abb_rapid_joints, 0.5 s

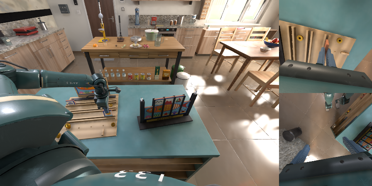R joints 135 60 -99 120 -55 104 -117, 320 -240 418, 0 0 -100, 0 100 0, 110. L joints 86 87 -110 107 -98 66 -27, 349 453 82, 1 0 -100, -76 -65 0, 7. Torso joints 496. Base. Head 34 40. Camera 100 48 583, 63 43 -64, 56 -83 0
T_ROB_R: MoveAbsJ [135.2,60.1,-99.3,120.1,-55.2,104.4,-117.3], vmax, fine, tool0;
T_ROB_R: g_MoveTo 110.0;
T_ROB_L: MoveAbsJ [85.6,86.7,-110.1,107.0,-97.9,66.3,-27.2], vmax, fine, tool0;
T_ROB_L: g_MoveTo 6.8;
Set_torso [495.9];
Set_base [0.0,0.0,0.0];
Set_head [34.3,40.1];

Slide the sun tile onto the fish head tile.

T_ROB_L: MoveAbsJ [94.8,90.0,-95.9,113.0,-90.5,88.5,-25.6], vmax, fine, tool0;
T_ROB_L: g_MoveTo 0.0;
Set_head [34.2,40.1];
